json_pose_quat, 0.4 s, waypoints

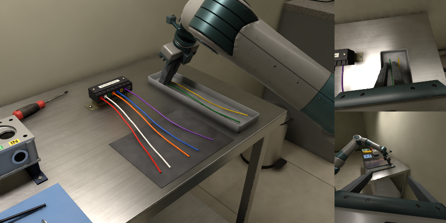R 578 -169 308, 18 93 -32, 97 -23 -12, 128. L 699 435 26, 39 13 -91, 31 -95 0, 17. Base. Camera -176 893 542, 74 -40 -55, -46 -89 3
{"right": {"position": [0.578, -0.169, 0.308], "rotation": [0.396, -0.659, -0.477, -0.426], "gripper": 0.128}, "left": {"position": [0.699, 0.435, 0.026], "rotation": [0.035, -0.965, -0.155, -0.210], "gripper": 0.017}, "base": [0.000, 0.000, 0.000]}

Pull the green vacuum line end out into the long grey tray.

{"right": {"position": [0.578, -0.170, 0.308], "rotation": [0.396, -0.659, -0.477, -0.427]}, "left": {"position": [0.699, 0.435, 0.038]}}
